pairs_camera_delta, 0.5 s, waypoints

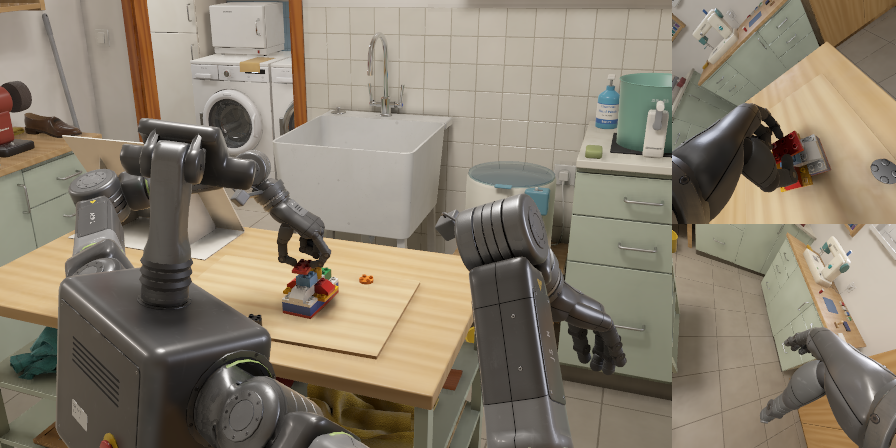R 247 167 804, 2 93 37, 87 -20 45, 96, tips 15 -12 123, 21 106 124, 4 106 125, -13 107 122, -28 104 102. L -63 87 1397, 3 94 35, -95 -8 29, 16, tips 17 -25 107, 17 -67 108, 6 -45 63, -10 -43 56, -22 -42 51. Base. Camera 687, -3 -93 -36

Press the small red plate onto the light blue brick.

R: position x=+0 y=+0 z=+0 rotation rx=+0.1 ry=+0.0 rz=+0.0 | L: position x=+1 y=+7 z=+12 rotation rx=+0.5 ry=+7.9 rz=+3.0 grip=-15 thumb thumb_x=+0 thumb_y=-7 thumb_z=-2 index index_x=+1 index_y=+7 index_z=-3 middle middle_x=+0 middle_y=+0 middle_z=+0 ring ring_x=+0 ring_y=+0 ring_z=+0 little little_x=+0 little_y=+0 little_z=+0 | base forward=+0 left=+0 turn_left=+0.0
